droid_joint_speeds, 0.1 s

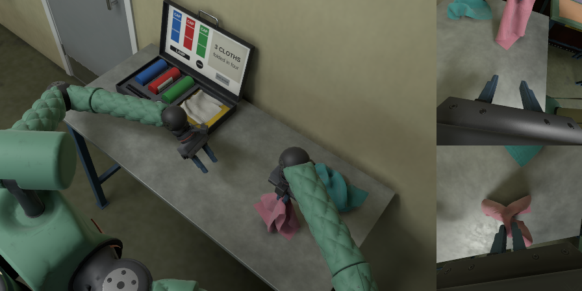R joints 91 65 -93 121 90 -88 57, 649 -325 156, 0 0 -100, -2 -100 0, 13. L joints 59 41 -67 125 78 -59 -9, 610 -42 127, 6 -70 -71, -100 -9 0, 46. Torso joints 670. Base. Camera -34 -569 1317, 49 37 -79, 64 -77 3

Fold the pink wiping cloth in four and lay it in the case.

[0.00, 0.00, 0.00, 0.00, 0.00, 0.00, 0.00, 0.92, 0.00, 0.00, 0.00, 0.00, 0.00, 0.00, 0.00, 0.58, 0.000, 0.000, 0.000, 0.00]
